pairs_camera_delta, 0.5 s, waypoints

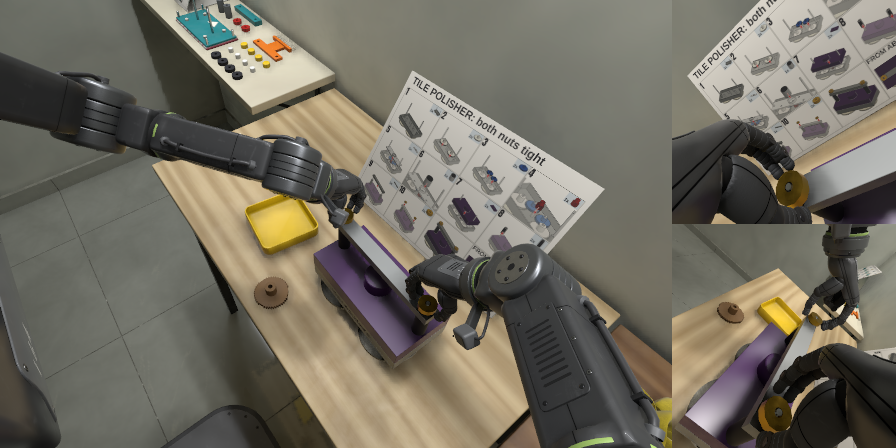R 138 119 611, -2 63 78, -58 -64 50, 35, tips 13 15 105, 20 63 105, 6 63 105, -8 34 55, -18 33 50. L 16 -17 720, 2 61 79, -65 61 -46, 34, tips 13 -16 105, 20 -62 105, 5 -62 105, -8 -34 55, -17 -33 50. Base. Camera 724, 0 -62 -79

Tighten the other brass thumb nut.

R: position x=+0 y=+1 z=+0 rotation rx=+0.5 ry=+0.6 rz=-0.5 grip=-29 thumb thumb_x=+2 thumb_y=+25 thumb_z=-7 index index_x=-2 index_y=-14 index_z=-2 middle middle_x=-1 middle_y=-13 middle_z=-3 ring ring_x=+0 ring_y=+0 ring_z=-2 little little_x=+0 little_y=+0 little_z=-2 | L: position x=+0 y=+0 z=+1 rotation rx=-0.7 ry=+1.4 rz=+3.4 grip=-25 thumb thumb_x=+2 thumb_y=-27 thumb_z=-9 index index_x=-1 index_y=+16 index_z=-4 middle middle_x=+0 middle_y=+15 middle_z=-4 ring ring_x=+0 ring_y=+0 ring_z=-2 little little_x=+0 little_y=+0 little_z=-2 | base forward=+0 left=+0 turn_left=+0.0
